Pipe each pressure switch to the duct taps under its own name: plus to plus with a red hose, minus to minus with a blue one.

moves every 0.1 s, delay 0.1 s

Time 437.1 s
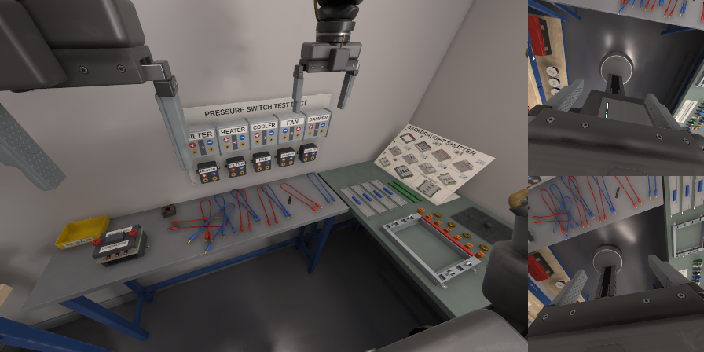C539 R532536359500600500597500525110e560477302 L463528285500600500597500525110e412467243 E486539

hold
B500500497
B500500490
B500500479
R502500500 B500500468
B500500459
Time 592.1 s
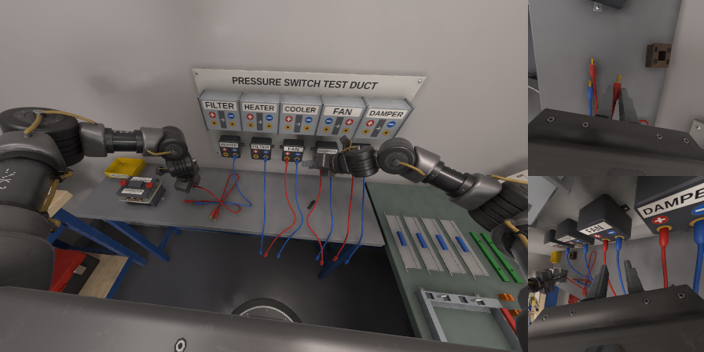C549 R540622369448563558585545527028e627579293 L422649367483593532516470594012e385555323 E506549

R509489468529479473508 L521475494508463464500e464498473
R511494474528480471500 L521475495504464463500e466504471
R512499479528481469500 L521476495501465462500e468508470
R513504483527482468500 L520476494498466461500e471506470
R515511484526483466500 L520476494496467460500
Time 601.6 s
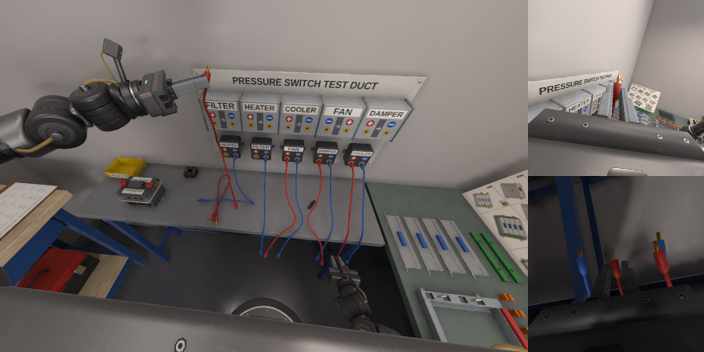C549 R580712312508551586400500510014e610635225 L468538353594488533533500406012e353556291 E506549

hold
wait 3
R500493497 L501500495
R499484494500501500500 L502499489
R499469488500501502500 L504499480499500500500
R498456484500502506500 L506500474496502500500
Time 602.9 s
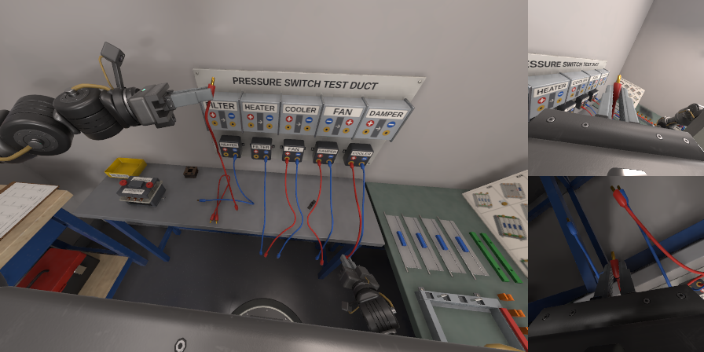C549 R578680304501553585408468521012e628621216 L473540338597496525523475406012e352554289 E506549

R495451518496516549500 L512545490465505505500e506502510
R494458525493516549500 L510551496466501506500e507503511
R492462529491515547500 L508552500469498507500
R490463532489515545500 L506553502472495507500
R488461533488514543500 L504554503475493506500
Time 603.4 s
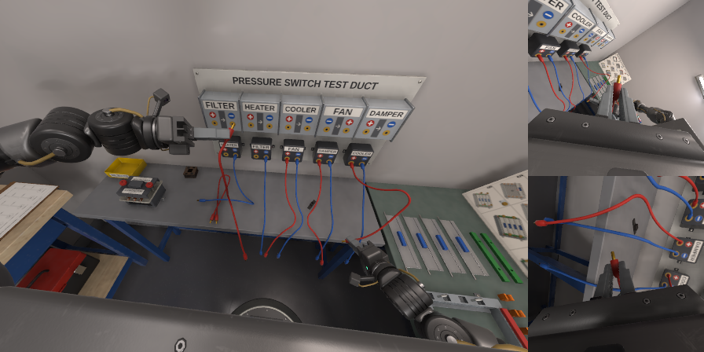C549 R575655313480552583469416545012e643603225 L479563333597516515522428435012e355555294 E506549

R485459533487514542500 L503555503480490506500
R481457533485513541500 L502556502486489505500
R477456532484513540500 L503556501490489505500
R474455532482512538500 L503557501491488504500e507523504
R471455531481512538500 L504557501491488505500e510521507
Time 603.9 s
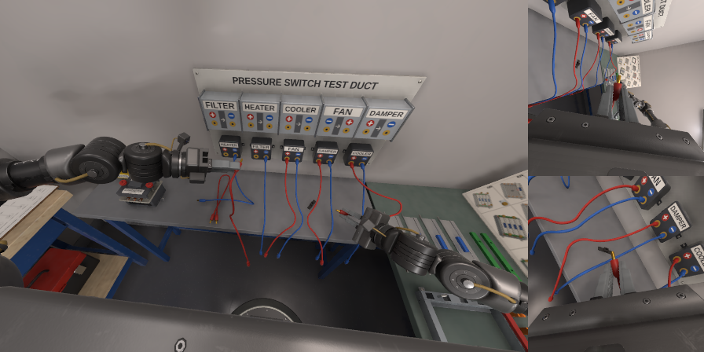C549 R567635329463550578541433562012e649591242 L481591335592531523538414466012e358565297 E506549

R468454530479512537500 L505558502491487508500
R463453528478512537500 L506558507491488513500
R459452526476512538500e484484554 L507556517493488518500
R457454522473512538500e481482553 L507547530496490520500
R456456519471512538500e478482550 L506531545499494519500
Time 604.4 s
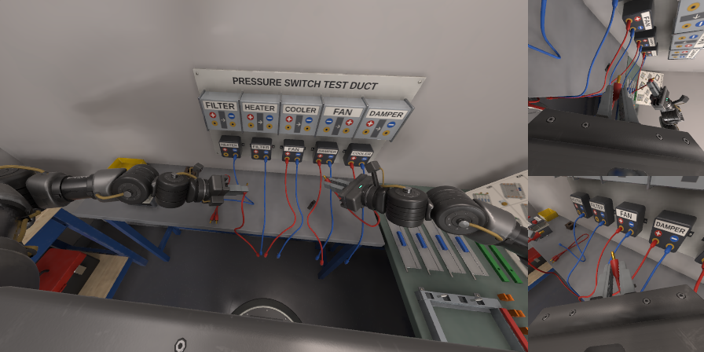C549 R549612344446547570578498562012e644584267 L484620338579551535557419488012e367575305 E506549

R456459517469512537500 L505517555500498515500
R455465517467512537500 L504509558500499510500
R457472521466511536500 L504507555500499507500e529490522
R463482532467510533500 L504505549e524492517
R472490542471508527500 L504503542501500502500
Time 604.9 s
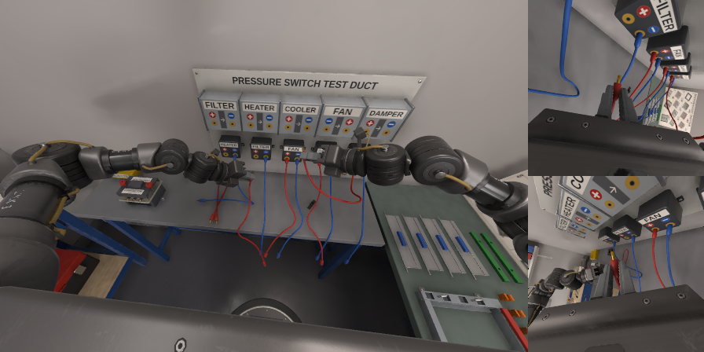C549 R527592353430542558564573525012e632578289 L487631364563568539575434493012e384571320 E506549

R482498544481505517500 L503502533
R489501540490503509500 L503501525
R496502529 L501501516
R499502516 L501500509
R501501507
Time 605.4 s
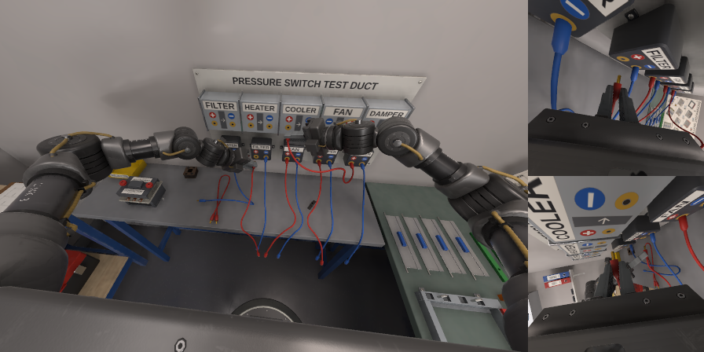C549 R518591373423538551542591495012e619580300 L489632380561568539576436492012e392570324 E506549

L501499501
R501500501 L500500501
hold
hold
hold
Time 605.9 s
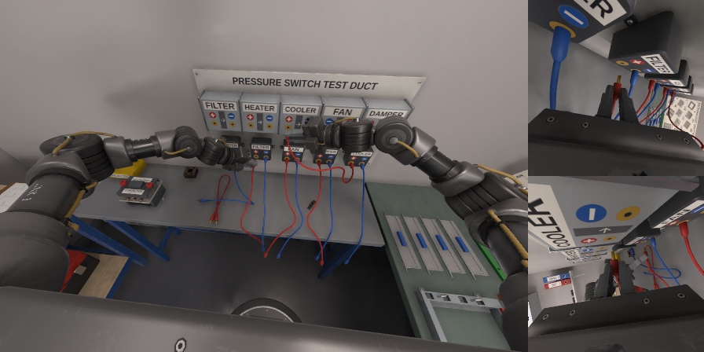C549 R518591375423538552542591496012e618580301 L489632381561568539576436492012e392570325 E506549

hold
hold
hold
R500500499 L500499499
hold
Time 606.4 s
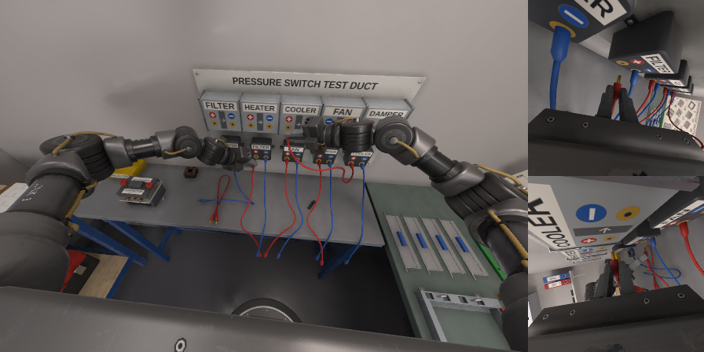C549 R518591375423538552542591496012e618580301 L489632381562568539576436492012e393570325 E506549

hold
hold
L500500500
hold
hold
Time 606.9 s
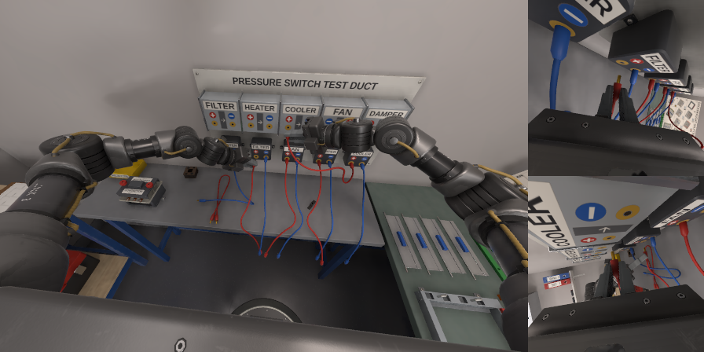C549 R518591375424538552542591496012e618580301 L489632381562568539576436492012e392570325 E506549

hold
hold
hold
hold
hold
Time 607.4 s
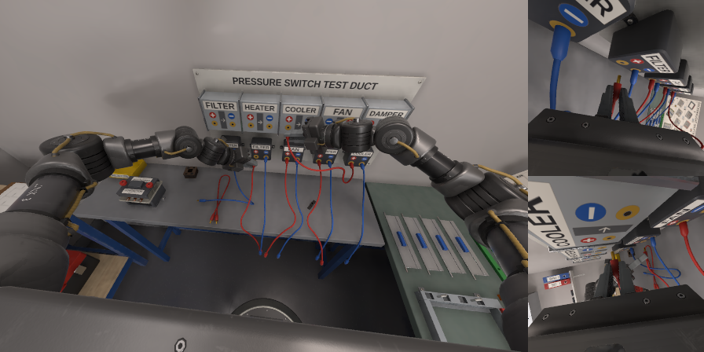C549 R518591375424538552542591496012e618580301 L489632381561568539576436492012e392570325 E506549

hold
hold
R501499504
R503498509
R503499511
R502500510
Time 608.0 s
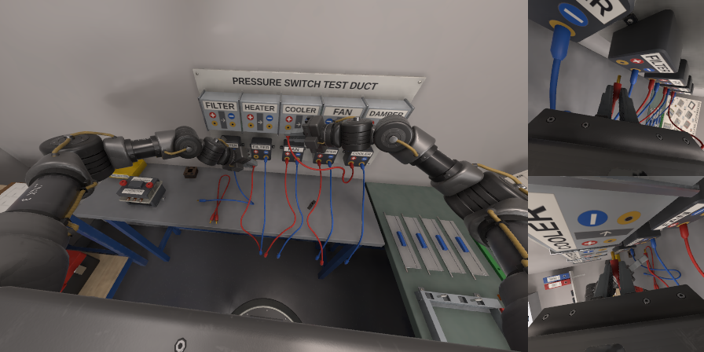C549 R518591377423538552542591496012e617579301 L489632381561568539576436492012e392570325 E506549

R501500508
R500499506
R500500505
R500500506
R501500508
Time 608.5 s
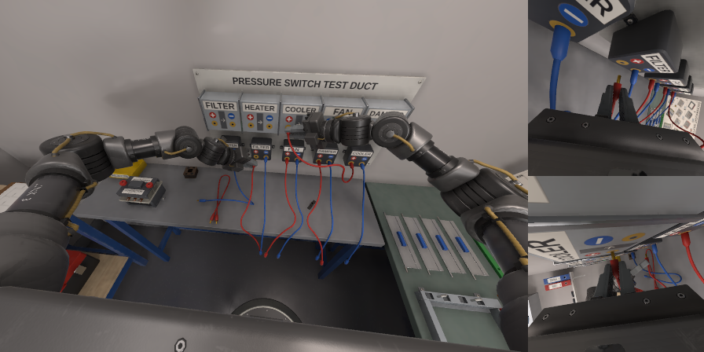C549 R519591381423538552542591496012e616579303 L489632381562568539576436492012e392570325 E506549

R502499509500501500500e499494503
Re500495502
hold
hold
hold
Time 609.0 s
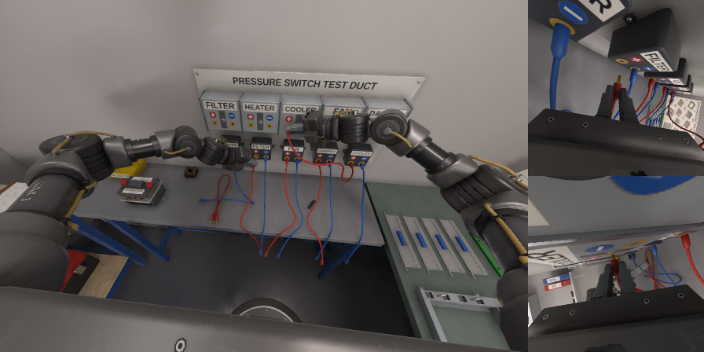C549 R519591383423539551543590495012e615577305 L489632381562568540576436492012e392570325 E506549

hold
R502499510
R503499515
R503499521
R503500526
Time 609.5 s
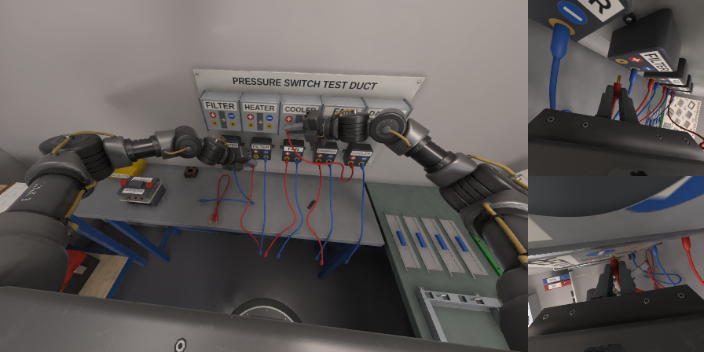C549 R519591384423539550543590495012e614577306 L489632382561568540576436492012e392570326 E506549

R504500528
R504500527
hold
R503500525 L499505507
R502500518
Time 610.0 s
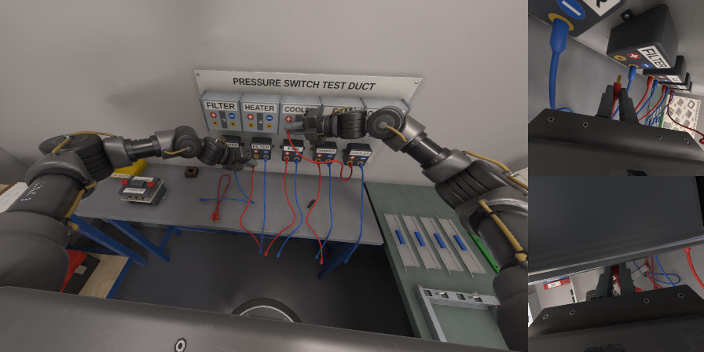C548 R519591387422540548543590496012e613576309 L489631382562568540576436492012e392570328 E506549

R501500510
R501500504 L500505507
R501500499 L501503504
R501499498
hold
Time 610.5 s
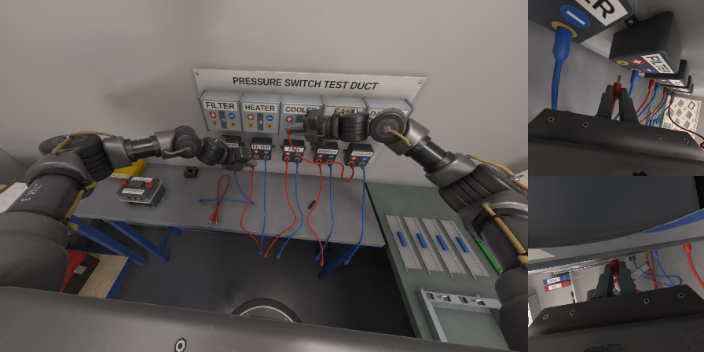C549 R519591384423539551542590495012e615577304 L489632381562568539576436492012e392570325 E506549

hold
R501499499500500500516 L502499503
L503498507
L503498509
R501500499 L502499509
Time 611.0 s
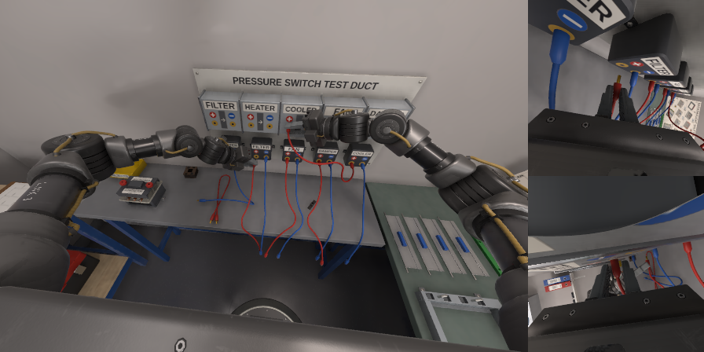C549 R519591384424538552542590496028e615578304 L489632382562568539576436492012e394570325 E506549

L501500508
L500500507
L500499506
L501499506
L501499507e505496503
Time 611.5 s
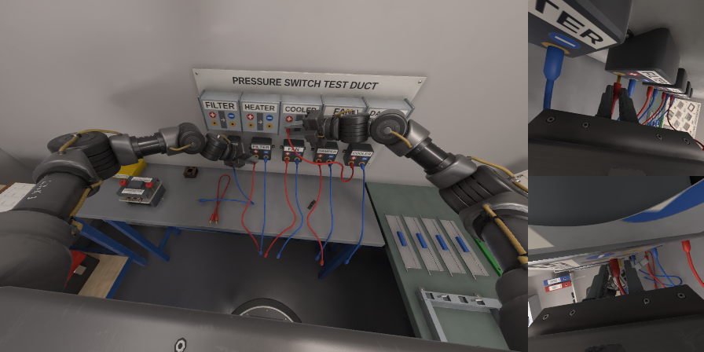C549 R519591383424538552542590495028e615578304 L490632386562568539576436492012e396570326 E506549

L502499508
L502499507
hold
hold
hold
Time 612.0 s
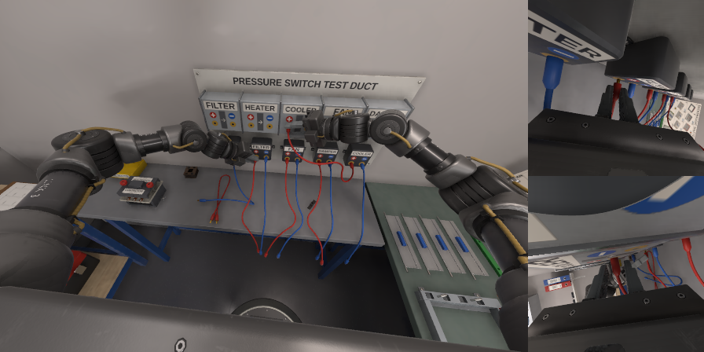C549 R519591383424538552542590496028e615578304 L490632389561569539577436492012e398569328 E506549

hold
hold
R501501502
hold
hold
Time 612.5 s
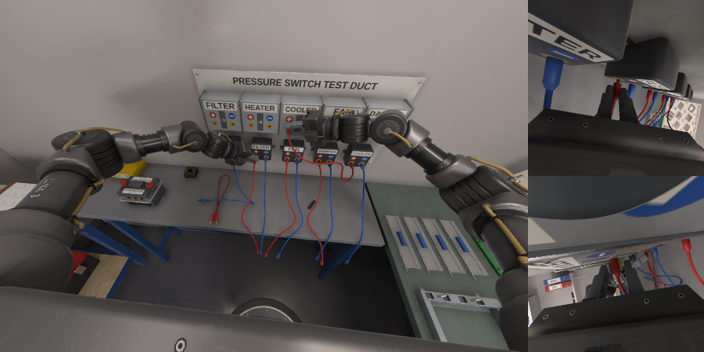C549 R519591384424538552542590496028e615578304 L490632389561569539577436492012e398569327 E506549

hold
hold
hold
hold
L502499508
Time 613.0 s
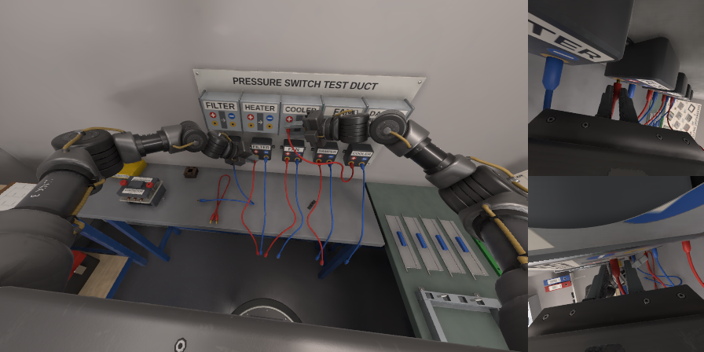C549 R519591384424538552542590496028e615578304 L490632389561569539577436492012e398569327 E506549

L502499513
L503499519
L504499523
L504499524
L503499523
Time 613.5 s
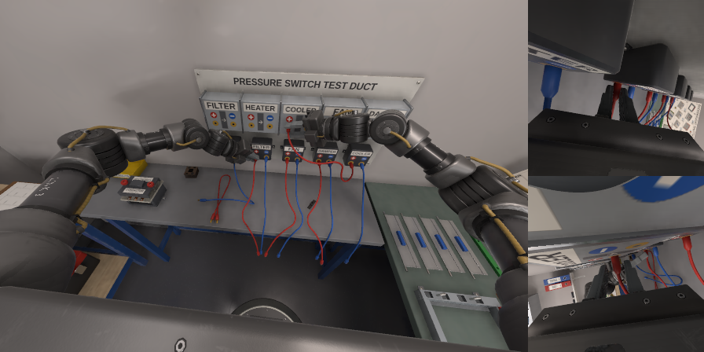C549 R519590384424538552542590496028e615578306 L491633392562570537577436492012e401569330 E506549

L503499524
L503499522
L502498515
L501498507
L501498501
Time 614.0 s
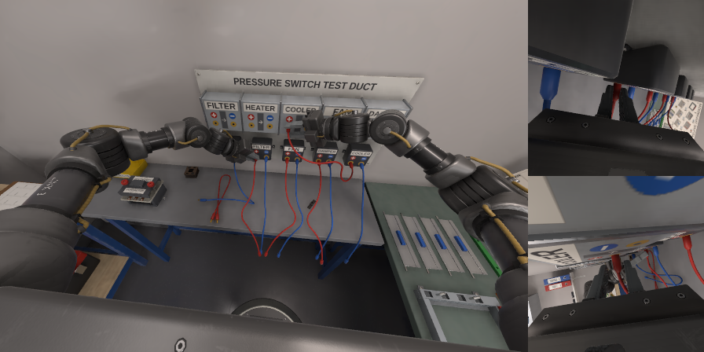C549 R519590384424538552542590496028e615578306 L490633392562570536577437492012e401569330 E506549

L501498497
L501498496
R499499499 L500498496e498498500
hold
hold
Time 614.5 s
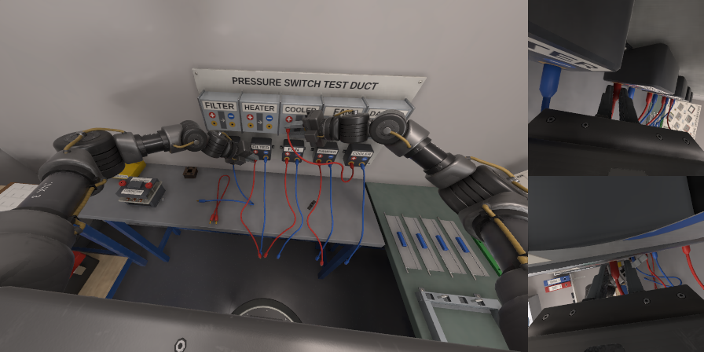C549 R519591384424538552542591495028e615578303 L490632390561569539577436492012e398569327 E506549

hold
L500499498
hold
hold
R500499499
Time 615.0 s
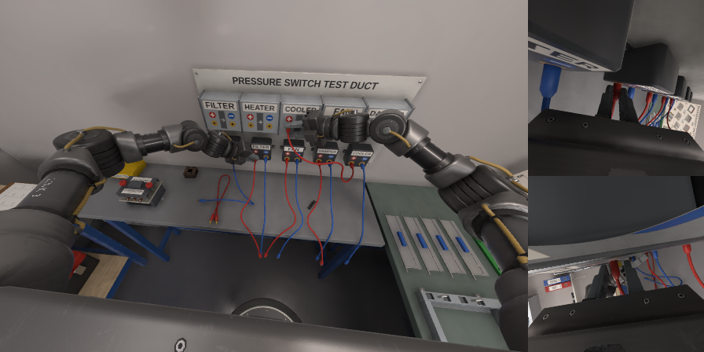C549 R519591384424538552542591495028e614578304 L490632390561568539576436492012e398569327 E506549

L500499499
hold
hold
hold
L500499499500500500516
hold
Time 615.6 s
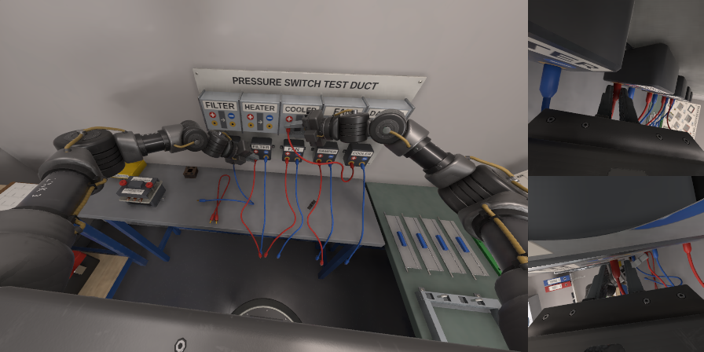C549 R519591384424538552542591495028e614578304 L490632390562568539576436492012e398569327 E506549

hold
hold
hold
hold
R501500499 L499500499
R506497495 L495495494
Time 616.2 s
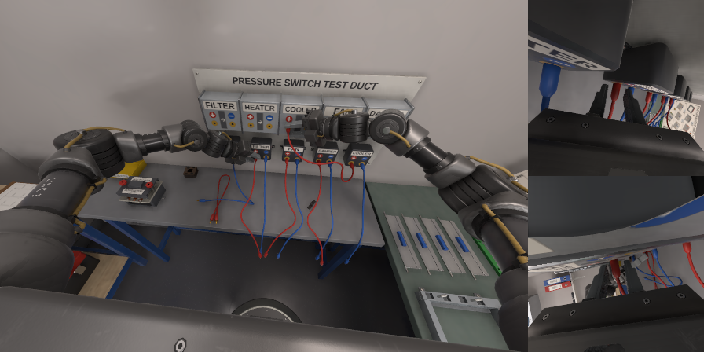C549 R519591384424538552542591495028e614578304 L490632390562568539576436492028e398569327 E506549

R512493488502500499500 L489488487
R518489476508499496500 L482480477502502502500
R520487466517497491500 L478477469506507507500
R520488459529495483500 L476481464513518517500
R518491459538495476500 L478488464519529525500e485466495
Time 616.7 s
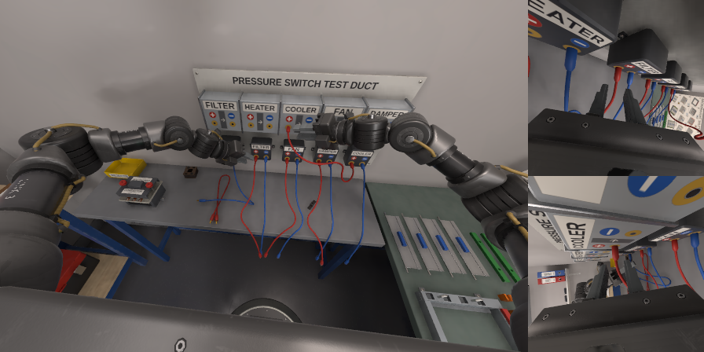C549 R527587373426536556550586511028e623577297 L483625380559570539580442484028e389565324 E506549

R516497467541496470500 L478494466522536530500
R516503478540497466500 L477498470521538531500
R516511489537498462500 L476502472519540531500
R516518495535499459508e506511487 L474504474517541531504
R517525496531500456500 L474505475516543530500
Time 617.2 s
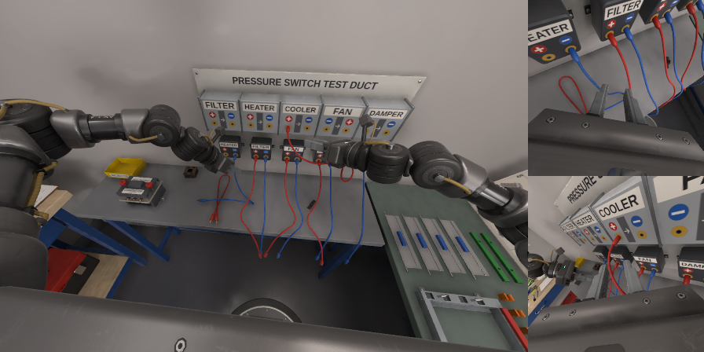C549 R535588361441530575581521555028e634580285 L471622364543583534564499423028e384550322 E506549

R518530493527500455500 L475506478513542528500
R517532489521500459500 L478506482510538525500e507481502
R516533487516500464500 L481506485507534522500
R514532486512500468500 L483505488506531519500
R514532484509500471500 L485505490504528517500
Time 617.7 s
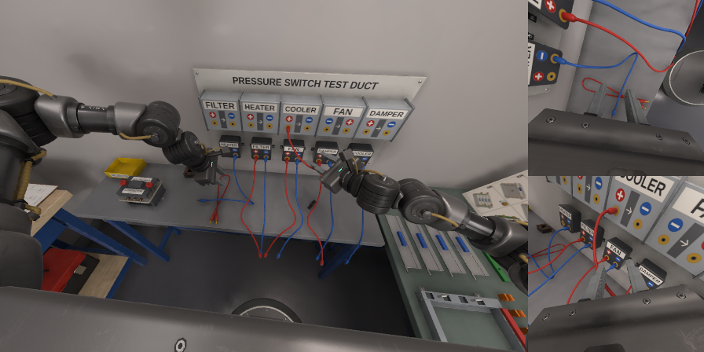C549 R544603356463532587567444549036e634592277 L460625354526592528496530405032e385540322 E506549

R513530482507499473500 L486505491503526515500
R513530481507499474500 L486505491502526514500
R513532479506499474500 L486505492502527514500
R516535476505499474500e469554447 L485506493501529515500e508492503
R517536474504499473500e467548444 L484506494501531516500e510491504
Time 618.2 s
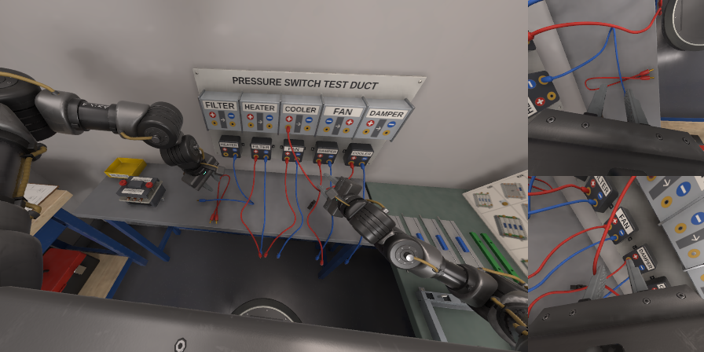C549 R550619346477536590533415542036e627615259 L452628350513596524445527421032e387537323 E506549

R520541469503498469500 L483507495500535517500e510492504
R524547463503498465500 L482508495498540519500
R527552458501497462500 L480510496495545521500
R529553454500497461500 L479511498493548521500
R529551452498496460500 L480511501491548520500
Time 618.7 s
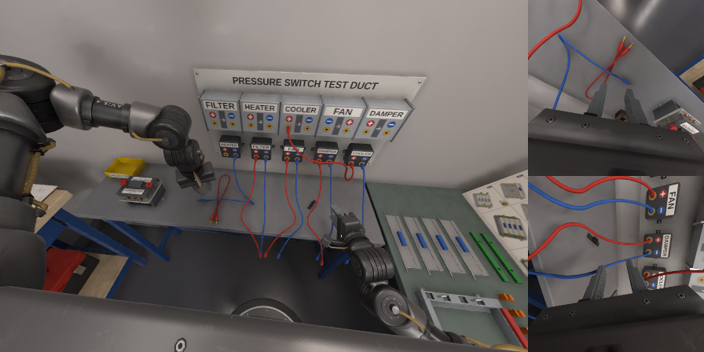C549 R562642328495542591479411540036e613633228 L443632348496598517403500477032e393534325 E506549

R529550451495494458500e491497448 L480513503489549519500e523498509
R528549452493493457500e493494457 L481514505487549518500
R528547454491492457500e492494464 L483514507485549517500
R527550459489492457500e489496471 L485516509482548516500
R526555465486491458500e487500483 L487518511480548516500
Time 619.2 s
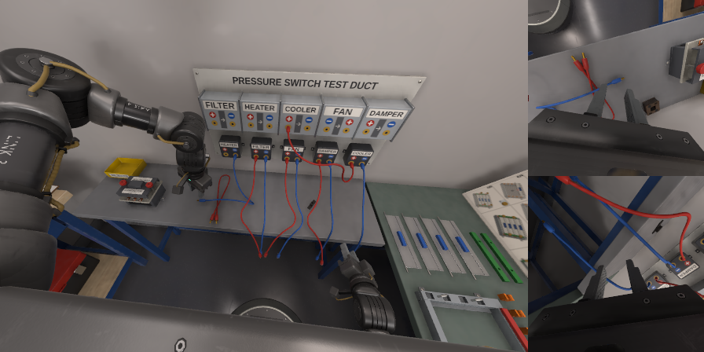C549 R576667303517547586422454541036e609631202 L433639350475596508424475560032e404534330 E506549

R523561476486492464500e487505495 L489520513479546514500
R519566488490494475500e487509507 L492522515478543512500
R516565498494497486500 L495526516480537510500
R512556505497499495500 L498529515486526507500e525532506
R508541508e490510516 L499527511492514504500e515532504
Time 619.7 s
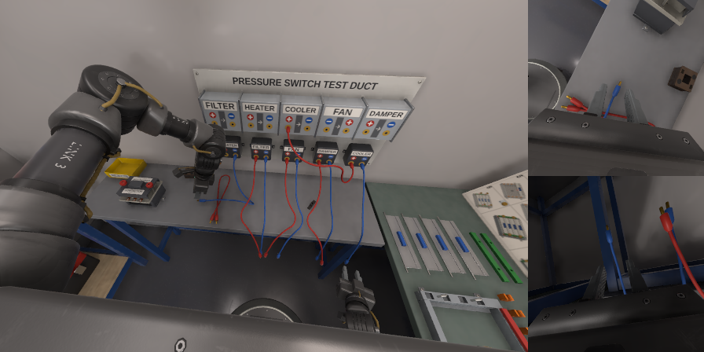C549 R586699295532550581407502536036e602634200 L429651357457590499490496599032e423542335 E506549

R505525508 L498521506
R502513505 L499512503
R501507502 L500507500
R501502501 L501502500
hold
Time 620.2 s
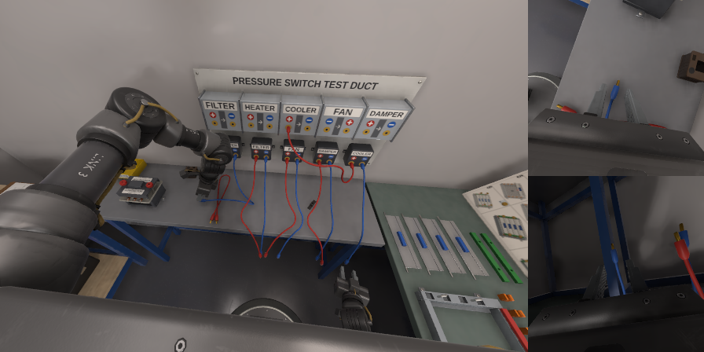C549 R588709298532550580407502536036e599637206 L429659360454589499497500600032e428552336 E506549

hold
hold
hold
hold
hold
R499499499
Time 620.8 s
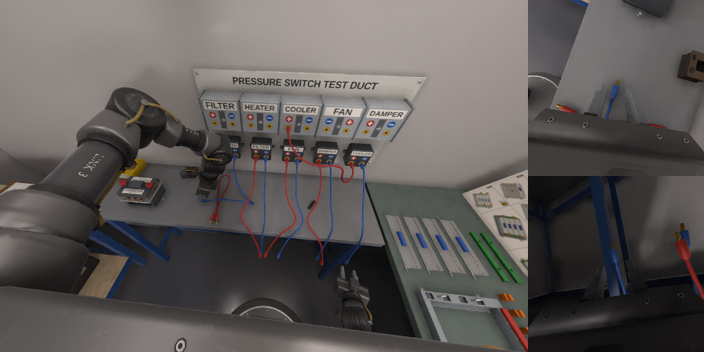C549 R589709298532550580407502536036e599637206 L429659360454589499497500600032e428552336 E506549

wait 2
R500500500
hold
R501501501 L500501500499501499500
R504505508 L501508500499506494500e482506499
R508510517499500500500 L501517501499512488500e462514495
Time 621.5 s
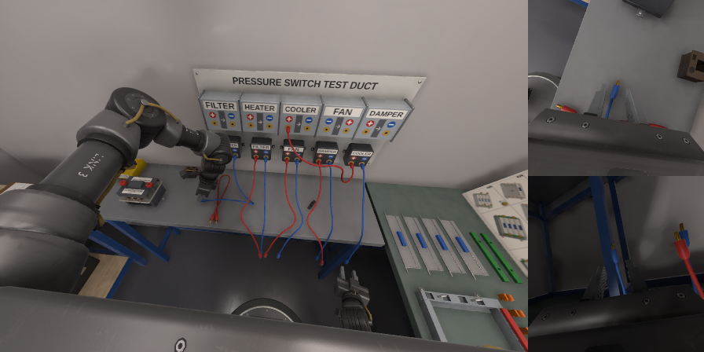C549 R588709298532550580407502536036e599637206 L429659360455589499497500600032e427552336 E506549

R509512522 L500521501500512488500e462518494
R508512521 L499520501500508492500e474518494
R507511516 L500516500500504496500e486519496
R507508512 L501511500e492515497
R504504506 L501506500
